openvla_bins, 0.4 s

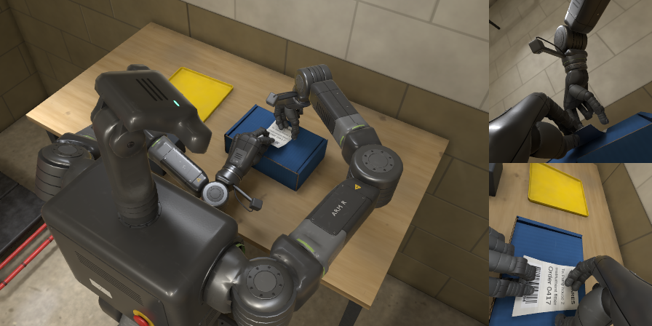R 121 -92 1267, 9 78 62, -42 -53 73, 42, tips 15 17 124, 23 74 125, 6 75 125, -10 40 66, -21 39 59. L 62 -57 1231, 53 -30 79, -17 88 45, 0, tips 15 -42 125, 24 -52 126, 6 -54 125, -10 -43 56, -22 -42 51. Base. Camera 1870, 0 -64 -77

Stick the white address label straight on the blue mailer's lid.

128 128 128 128 128 128 129 128 128 128 128 130 128 128 130 129 128 128 128 128 128 128 128 128 128 128 128 128 0 126 138 131 130 120 130 128 122 130 128 128 128 128 128 128 128 128 128
